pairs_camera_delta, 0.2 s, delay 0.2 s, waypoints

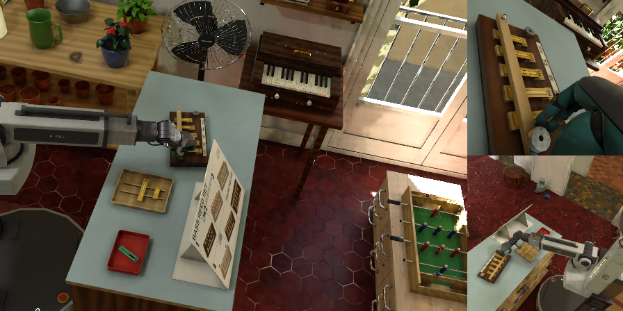R -205 -15 1980, -14 65 74, 62 -53 58, 34, tips 15 23 122, 24 72 123, 6 72 123, -9 32 78, -19 32 70. Base. Camera 1584, 14 -64 -75

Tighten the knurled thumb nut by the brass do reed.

position x=+1 y=-1 z=+1 rotation rx=+7.5 ry=-30.6 rz=-35.4 thumb thumb_x=-1 thumb_y=+0 thumb_z=+0 index index_x=+0 index_y=+1 index_z=+0 middle middle_x=+0 middle_y=+0 middle_z=+0 ring ring_x=+0 ring_y=+0 ring_z=-1 little little_x=+1 little_y=+0 little_z=+0 | base forward=+0 left=+0 turn_left=+0.0
